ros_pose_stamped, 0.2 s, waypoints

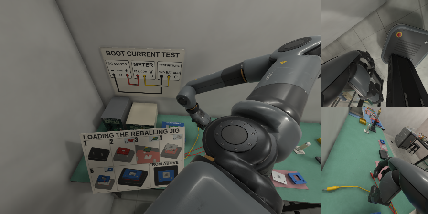R 260 -499 905, 9 -15 -98, -97 -24 -5, 11, tips 17 27 108, 26 66 109, 6 44 75, -13 40 67. L 102 225 724, -66 -65 -39, 0 -52 85, 29, tips 17 -15 108, 27 -77 109, 6 -44 75, -13 -40 67. Base. Head -43 45. Camera 110 -55 1447, 52 -49 -70, -68 -73 0
right_pose: {position: {x: 0.2601, y: -0.4989, z: 0.9055}, orientation: {x: 0.784, y: -0.615, z: 0.082, w: 0.033}}
right_gripper: {position: 0.0110}
right_thumb: {thumb_x: 0.0173, thumb_y: 0.0273, thumb_z: 0.1079}
right_index: {index_x: 0.0257, index_y: 0.0657, index_z: 0.1087}
right_middle: {middle_x: 0.0056, middle_y: 0.0438, middle_z: 0.0746}
right_ring: {ring_x: -0.0131, ring_y: 0.0405, ring_z: 0.0668}
left_pose: {position: {x: 0.1018, y: 0.2253, z: 0.7241}, orientation: {x: 0.817, y: -0.170, z: -0.306, w: 0.458}}
left_gripper: {position: 0.0286}
left_thumb: {thumb_x: 0.0174, thumb_y: -0.0152, thumb_z: 0.1083}
left_index: {index_x: 0.0267, index_y: -0.0770, index_z: 0.1094}
left_middle: {middle_x: 0.0056, middle_y: -0.0436, middle_z: 0.0749}
left_ring: {ring_x: -0.0131, ring_y: -0.0404, ring_z: 0.0666}
base: {forward: 0.0000, left: 0.0000, turn_left: 0.000}
head: {pan: -0.749, tilt: 0.777}

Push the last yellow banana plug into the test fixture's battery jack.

right_pose: {position: {x: 0.2619, y: -0.5018, z: 0.9050}, orientation: {x: 0.787, y: -0.609, z: 0.091, w: 0.033}}
right_gripper: {position: 0.0109}
right_thumb: {thumb_x: 0.0171, thumb_y: 0.0269, thumb_z: 0.1080}
right_index: {index_x: 0.0260, index_y: 0.0662, index_z: 0.1088}
right_middle: {middle_x: 0.0056, middle_y: 0.0436, middle_z: 0.0743}
right_ring: {ring_x: -0.0134, ring_y: 0.0405, ring_z: 0.0669}
left_pose: {position: {x: 0.1019, y: 0.2251, z: 0.7241}, orientation: {x: 0.817, y: -0.170, z: -0.306, w: 0.458}}
left_gripper: {position: 0.0290}
left_thumb: {thumb_x: 0.0175, thumb_y: -0.0149, thumb_z: 0.1086}
left_index: {index_x: 0.0267, index_y: -0.0773, index_z: 0.1092}
left_middle: {middle_x: 0.0056, middle_y: -0.0437, middle_z: 0.0749}
left_ring: {ring_x: -0.0131, ring_y: -0.0403, ring_z: 0.0666}
head: {pan: -0.747, tilt: 0.777}
